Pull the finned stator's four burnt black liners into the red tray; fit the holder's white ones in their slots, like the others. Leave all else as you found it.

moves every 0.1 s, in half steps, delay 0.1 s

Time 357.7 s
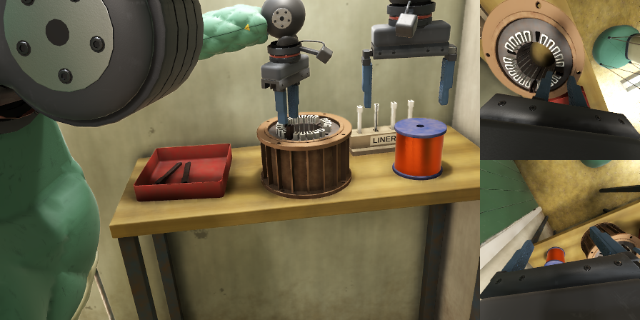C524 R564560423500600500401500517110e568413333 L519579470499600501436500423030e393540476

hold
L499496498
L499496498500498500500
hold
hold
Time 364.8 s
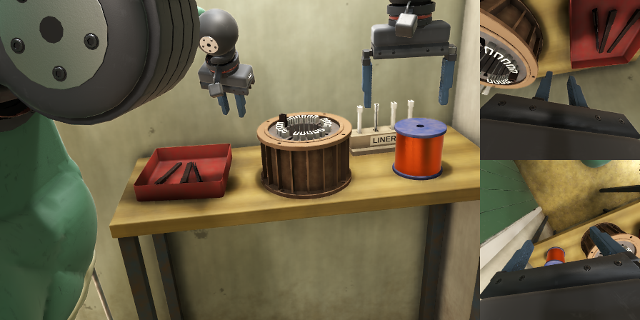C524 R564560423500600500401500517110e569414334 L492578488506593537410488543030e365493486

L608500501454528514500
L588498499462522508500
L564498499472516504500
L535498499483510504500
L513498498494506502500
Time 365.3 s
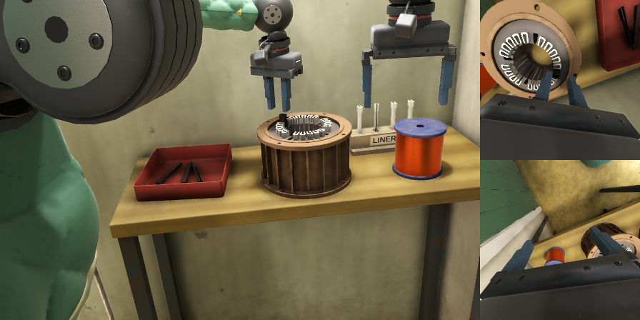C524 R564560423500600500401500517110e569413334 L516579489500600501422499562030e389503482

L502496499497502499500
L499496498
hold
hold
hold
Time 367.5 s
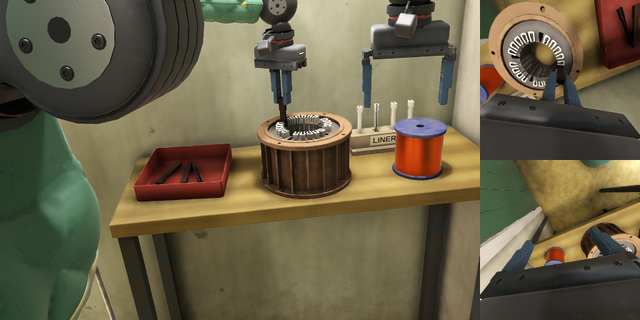C524 R563560423500600500401500517110e568413333 L517572489500600500423500563015e390501481

L491390497504498499500
L473432496512492500500
L450476497521488496500
L420502498533480492500
L399514495543474489500
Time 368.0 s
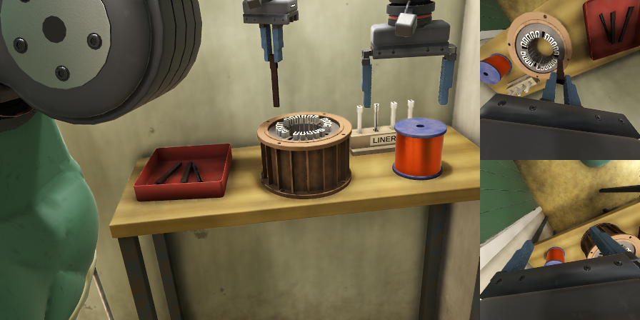C524 R563560423500600500401500517110e569413334 L512550489501600509419496559015e384486482

L380532493551472483500
L372556488553472479500
L371578487554472476500
L378588489552472473500e440546511
L391596491547476474500
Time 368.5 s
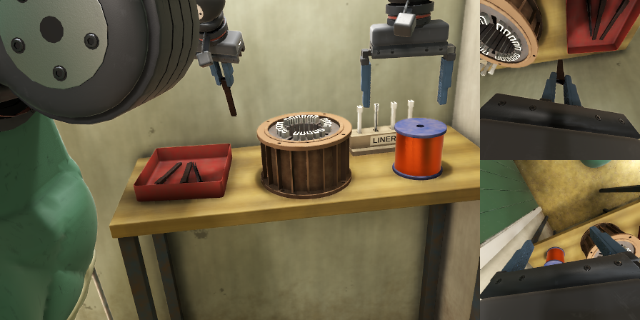C524 R563560423500600500401500517110e569413333 L482562487509585552407489534015e359479485

L408596491539482476500
L433596494528488484500
L461594495517492489500
L481586496
L492576496
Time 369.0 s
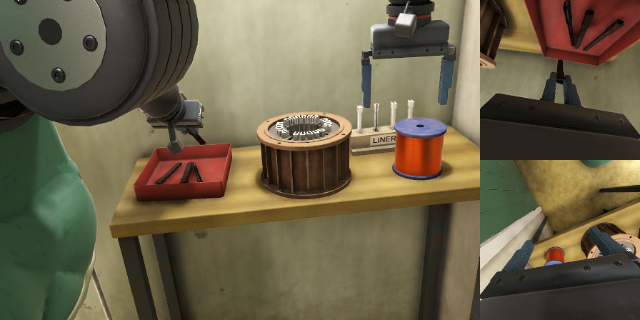C524 R563560423500600500401500517110e569414333 L462588486513563577402499518015e350497487

L498548497
L498524497500500500515
L496506498
hold
hold
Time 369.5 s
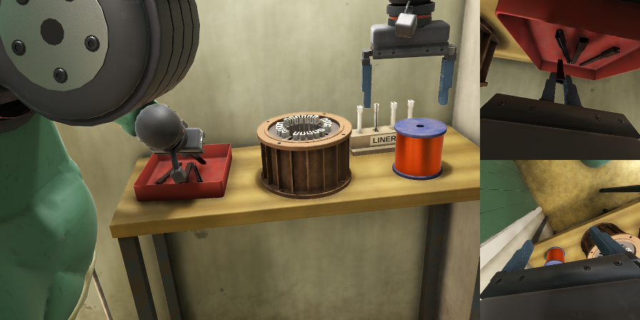C524 R563560423500600500401500517110e569414333 L461600485513562578401500517030e352506488

hold
hold
hold
hold
hold
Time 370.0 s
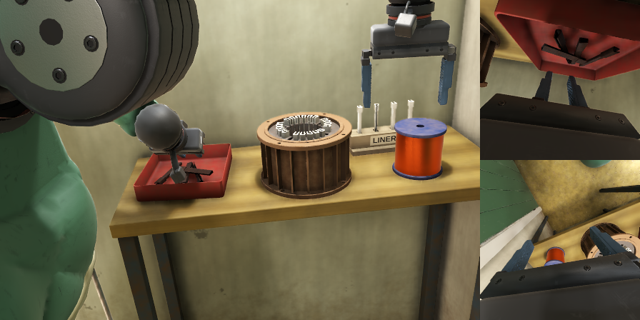C524 R563560423500600500401500517110e569414333 L461600485513562577401500517030e352506488

hold
R497496502500500500460e518520512 L496488498498500501500
R498496511500498500460e532534508 L492476498496500501500
R500496536500498500460e544552519 L482448495487500502500
R502498561500496500460 L470420491476500504500
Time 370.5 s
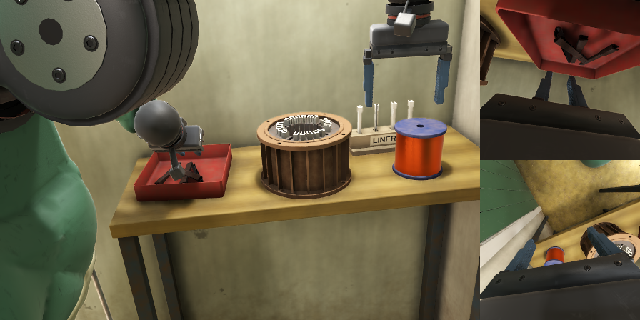C524 R563560424500600500401500517091e571416333 L460598485513563577401500517030e351504488

R503498589500494500460 L457398490464500507500
R503496610502492499500e523540600 L448396486455500508500
R503496625502492499500e513538614 L442410485452500508500
R504496626502492499500e506540618 L440434482449500507500
R506496625502492499500e502542616 L441464479448500508500
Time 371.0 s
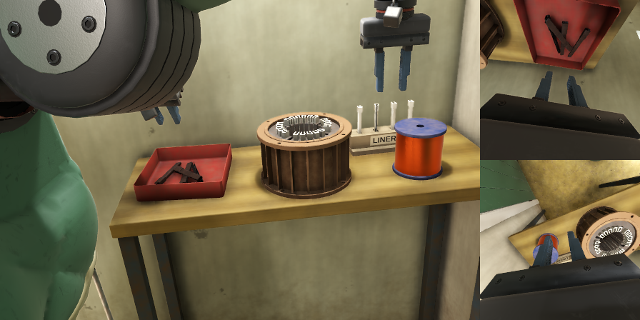C524 R565560448500600499401500511030e577425349 L450575483509584553402499517030e330486485

R507496623502492499500e496540618 L445484479451500509500
R508500624503492501500e492544618 L448496479452500508500
R506504625503492501500e503568610 L451500480455500508500
R506522625502492499500e501582617 L458500484464500507500
R507544623502492499500e486580631 L469498489474500505500
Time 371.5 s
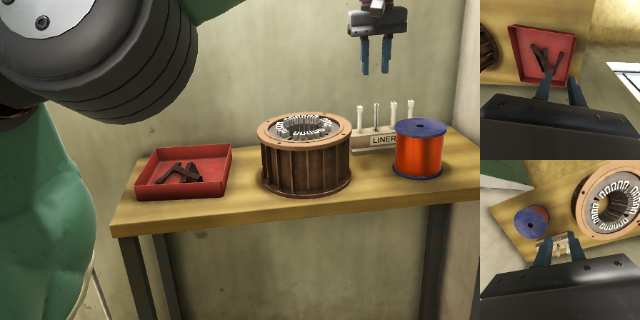C524 R567560482500600500400500504030e576435375 L436571478502599512402500518030e313486481

R504570612502492499500e472578636 L483498492487500502500
R503588599503494501500e470586630 L489498495
R501588567503496501500 L495498496498500501500
R500576540
R500544514502498499500
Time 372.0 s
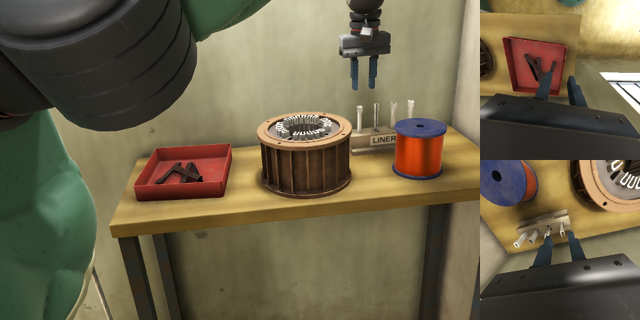C524 R569580510499600499400499498030e572453402 L432571477500600500402500518030e309488480

R498520501
R496502498 L496496498
hold
R497498499
hold
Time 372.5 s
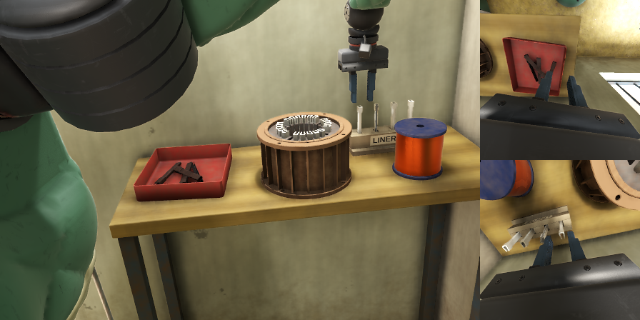C524 R569586512499600500400499497030e571457406 L432571476500600500402500518030e309487480

R499498498
hold
hold
hold
R497494495
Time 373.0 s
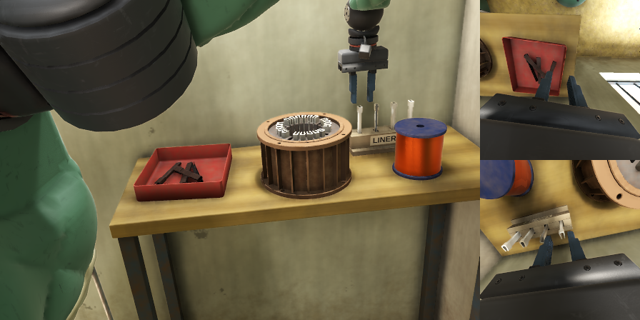C524 R569587512499600500400499497030e572457406 L432571477500600500402500518030e309488480

R494492494 L495498496
R494490494
hold
hold
hold
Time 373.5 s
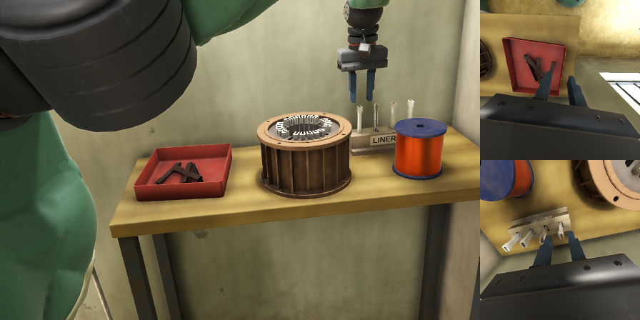C524 R569586512500600500400500497030e572457406 L432571477500600500402500518030e309488480

R496506501502496499500
R494514502502494499500 L498496497
R493522500500494500500
R494522499
R496516498
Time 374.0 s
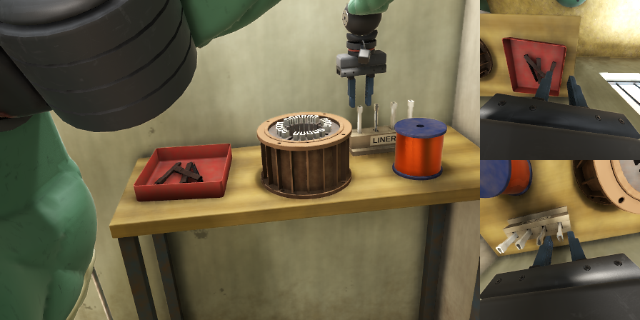C524 R568590512500600500400500494030e572459407 L432571476500600500402500518030e309488480

R498506497500500500479
R498500497
hold
hold
R496494498502500499497
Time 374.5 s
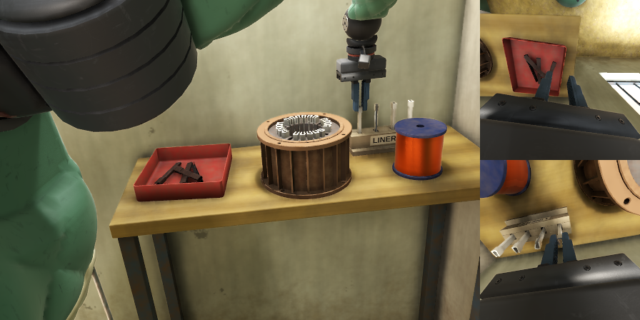C524 R568592512499600500400499494010e572461408 L432571476500600500402500518030e309487480

R497486499
R499474498
R498444497e492490506
R498412497e491474497
R495388496499498498500e491464489
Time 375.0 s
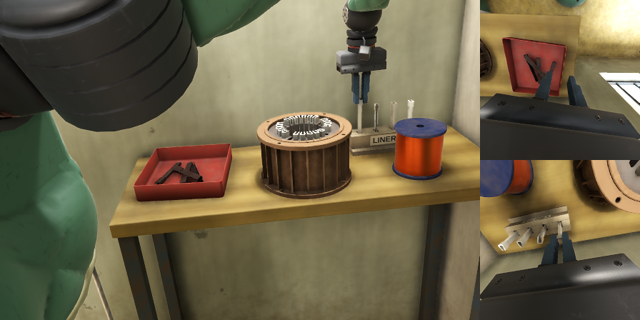C524 R568585512500600501400500494010e572457406 L432571477500600500402500518030e309488480

R493382490499496498500e495466482
R482392476500488500500e498466475
R470418458500478500500
R454446434500462500500
R440474413498452501500
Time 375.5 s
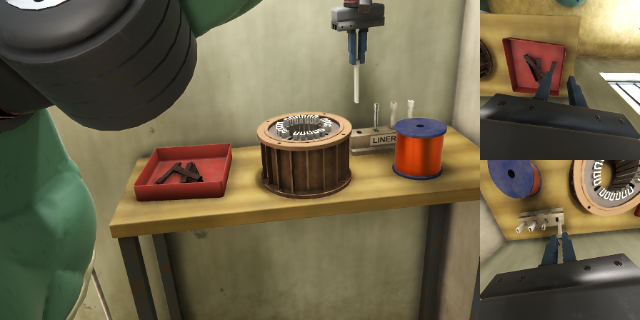C524 R562559504500600501403500477010e574442390 L432571476500600500402500518030e309488480

R432492401497446499500 L499498498
R427496397499442498500e521496455
R426496395500442500500e520498454
R433496405498448501500
R446498425498458501500
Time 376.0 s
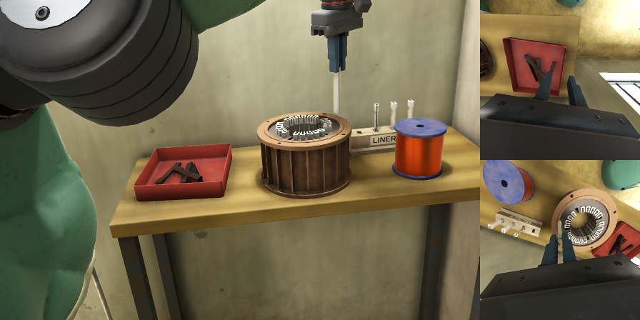C524 R544558478500600501426500433010e581440372 L432571476500600500402500518030e309488480

R461502449498470501500
R477510469498482501500
R490514485
R497508495500498500500
hold
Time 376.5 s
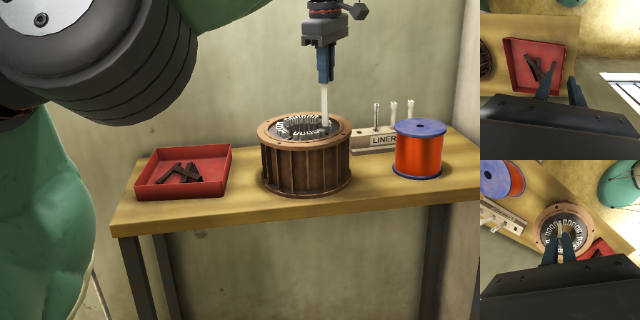C524 R539561471500600500437500422010e583442369 L432571477500600500402500518030e309488480

hold
hold
R495500496
R496506498
R497514499
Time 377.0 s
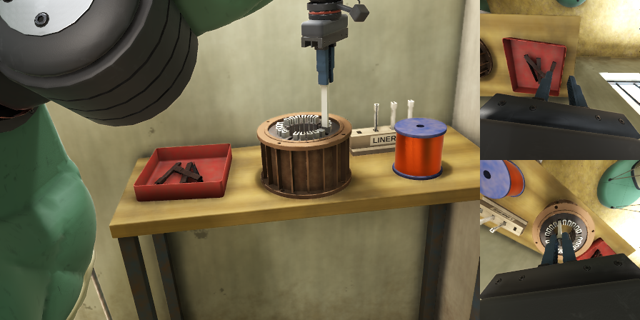C524 R539561471500600500437500422010e583442369 L432571476500600500402500518030e309488480

R497522499
R496524498
R498520497
R498508497
hold
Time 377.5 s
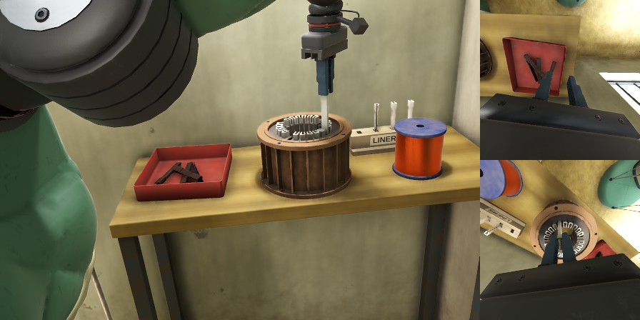C524 R539567471499600500437500422010e583443372 L432571477500600500402500518030e309488480

hold
R498504497
R498512497
R498528497
R499542498
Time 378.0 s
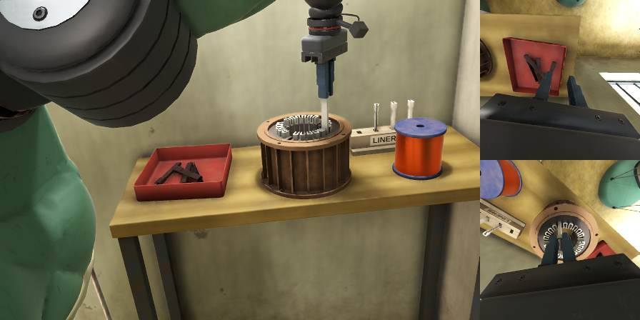C524 R539569471500600501437500422010e583444372 L432571476500600500402500518030e309488480

R499550498
R498552497
R498550497
R496548498
R496536498
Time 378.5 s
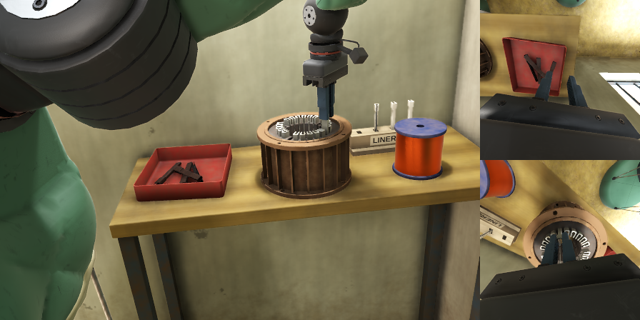C524 R539581471499600500437500422010e583448378 L432571477500600500402500518030e309488480

R496520498499500498510
R498508497
hold
hold
hold
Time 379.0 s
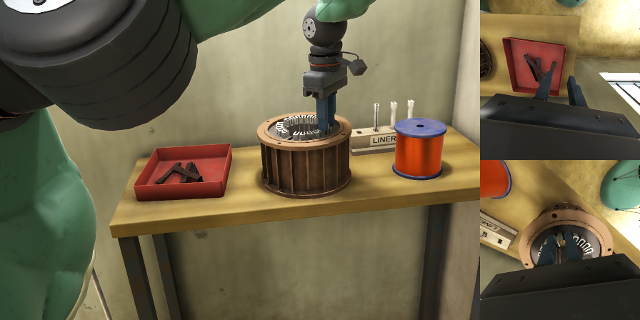C524 R539586471500600499437500422020e582450382 L432571477500600500402500518030e309488480

R496488498e492498517
R494480499
R493476500
R494480499
R497486499
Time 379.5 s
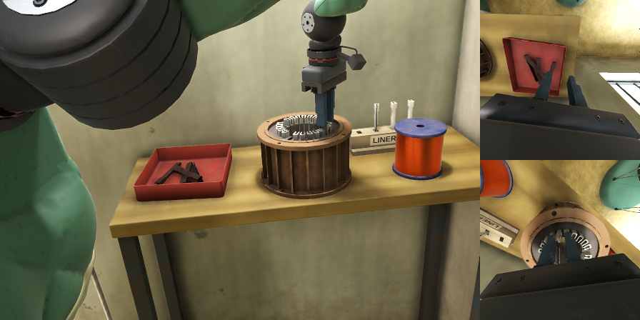C524 R539583471500600500437500422020e582448381 L432571476500600500402500518030e309488480

R497492499
hold
R498496497502500499486
R498496497
hold
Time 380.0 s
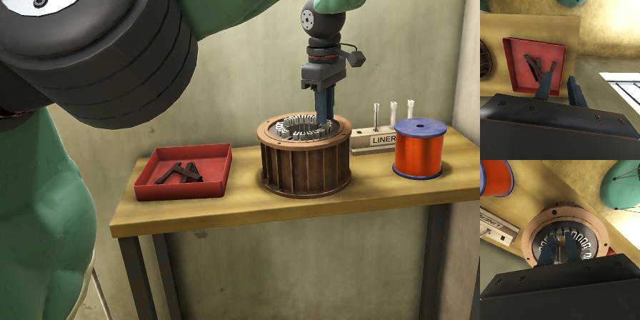C524 R539582471500600500437500422019e582448381 L432571477500600500402500518030e309488480

hold
hold
R497502499
R497510499
R498516497
R498518497
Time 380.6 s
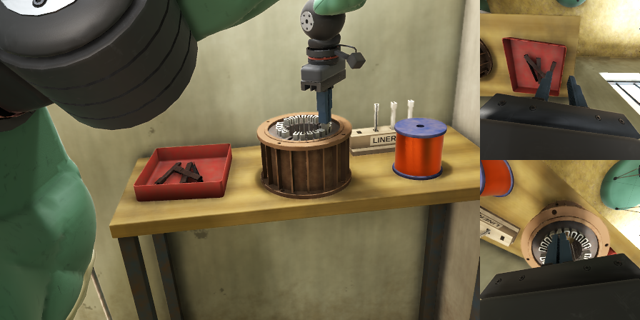C524 R538583472500600500437500422002e582448382 L432571476500600500402500518030e309488480

R498518497
R498516497
hold
hold
R501494497
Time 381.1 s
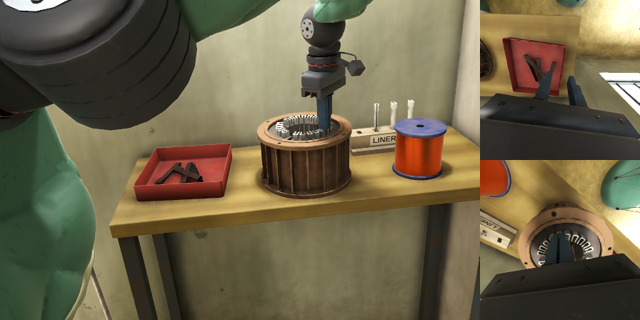C524 R538586472500600500437500422002e582450383 L432571476500600500402500518030e309488480

R506482501500504500500
R519470514500510500500
R535466527500516500528
R557476546500526500500
R577490562500536500500
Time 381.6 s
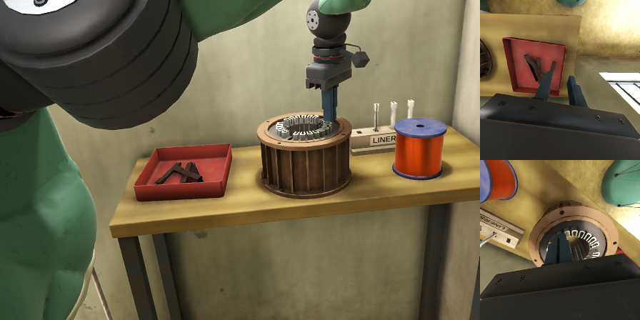C524 R544581476500600500430500428002e582450382 L432571476500600500402500518030e309488480

R591498572500542500500
R596498576502544499500
R598496579502546499500e483530561
R596494576501544497500
R593494575501544497500
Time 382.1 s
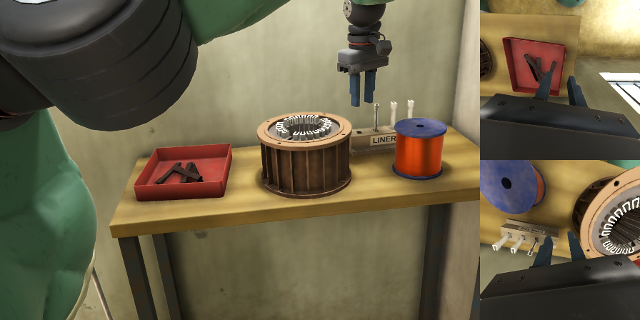C524 R569581496499600500408499460030e580455391 L432571477500600500402500518030e309488480

R590496570502542499500
R572508558502534499500
R557518544502526499500
R533522524502516499500
R514516510502508499500
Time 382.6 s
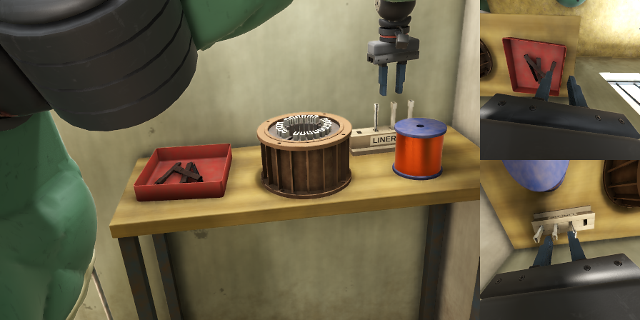C524 R589584512499600500400499491030e578464402 L432571477500600500402500518030e309487480

R501508502
R497500499
hold
R498496497
hold
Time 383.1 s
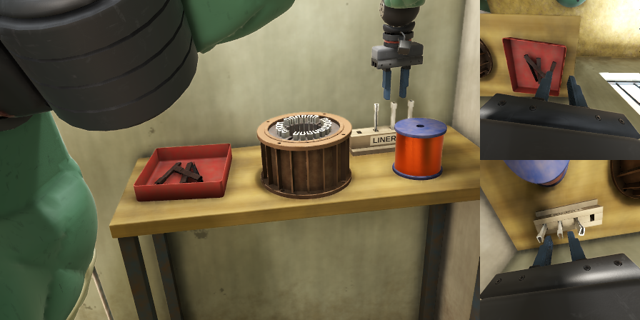C524 R590587513500600500400500492030e578465403 L432571476500600500402500518030e308487480

hold
hold
hold
R497496499
hold
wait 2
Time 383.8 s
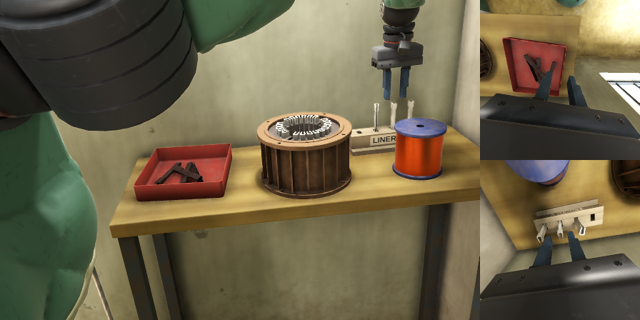C524 R590587514500600500400500492030e578466403 L432571476500600500402500518030e309487480

R498504497
R498512497
R498518497
R499518498500498500500
R499514498
R496504498499500498479
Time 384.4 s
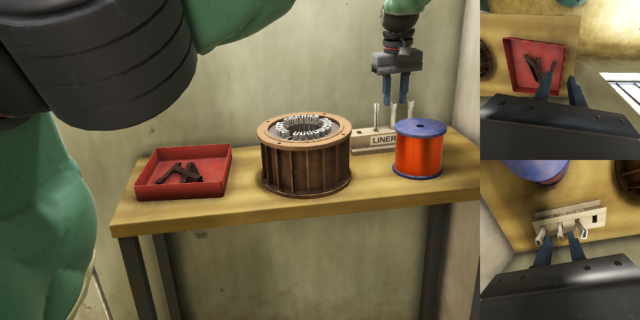C524 R590591513500600500400500492030e578468404 L432571476500600500402500518030e309487480

R496498498
R496496498500500500500
hold
R499494496
R498486497500500500497e487510523
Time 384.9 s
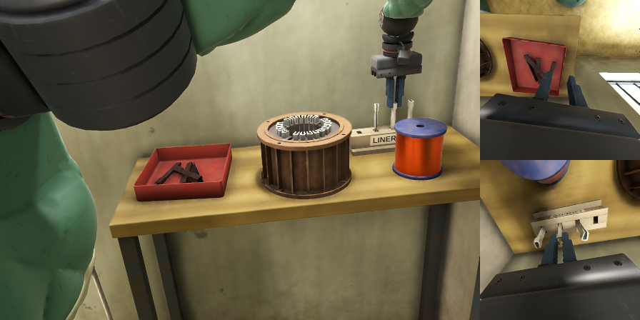C524 R590593514500600500400500492010e577469405 L432571476500600500402500518030e309487480

R498474497
R496442498
R496412498
R492386496500502500500
R485384488500504500500
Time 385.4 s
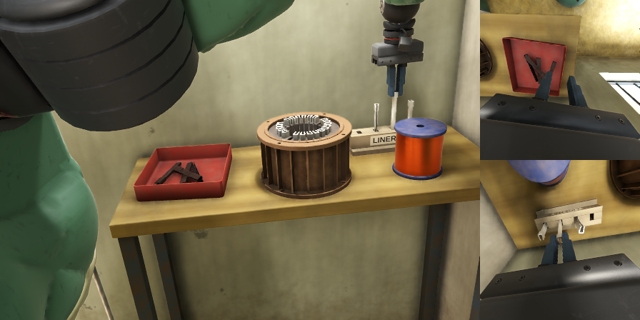C524 R590582514500600500400500492010e577463402 L432571477500600500402500518030e309488480

R466390477500510500500e486450486
R442412464499516498500
R418444451499524498500
R401474441500530500500
R393490432498532501500e488466486
